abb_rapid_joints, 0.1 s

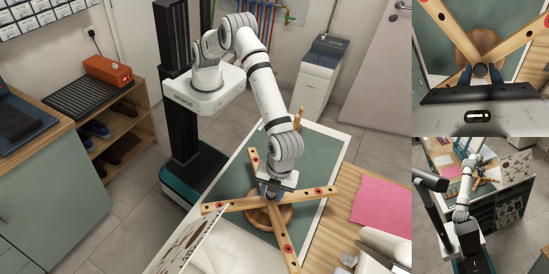R joints 32 49 70 0 61 -141, 626 -357 100, -1 0 -100, 95 32 -1, 39. Torso joints 548. Base. Camera 783 -826 820, -47 52 -71, 76 65 -2
MoveAbsJ [32.2,49.4,69.7,-0.4,61.2,-140.8], vmax, fine, tool0;
g_MoveTo 39.2;
Set_torso [548.2];
Set_base [0.0,0.0,0.0];

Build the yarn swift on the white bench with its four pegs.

MoveAbsJ [32.1,49.3,69.7,-0.5,61.1,-162.8], vmax, fine, tool0;
g_MoveTo 0.2;
